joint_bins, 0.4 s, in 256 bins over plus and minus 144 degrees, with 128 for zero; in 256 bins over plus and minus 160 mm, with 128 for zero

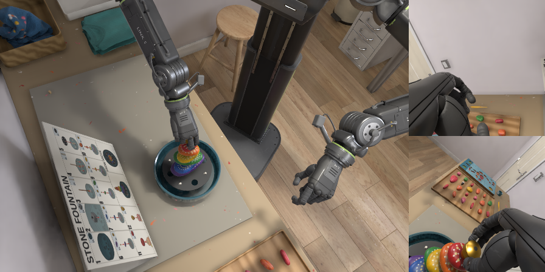R joints 98 21 -127 94 74 -19 31, 525 5 268, -1 2 -100, 56 83 1, 19, tips 11 23 104, 20 55 105, 5 55 105, -8 35 48, -18 35 43. L joints 44 78 -56 118 29 -36 85, 549 304 379, 40 -34 -85, -91 -25 -33, 20, tips 13 -16 91, 14 -62 91, 5 -37 62, -9 -34 56, -18 -33 50. Torso joints 925. Base. Camera 884 227 1068, -43 -21 -88, -55 83 7

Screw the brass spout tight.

122 130 136 132 108 113 153 13 128 128 128 128 128 128 128 128 128 128 128 128 128 128 128 128 128 128 128 128 128 128 65 128 128 128 128 128 128 128 128 128 128 128 128 128 128 128 128 128 128 128
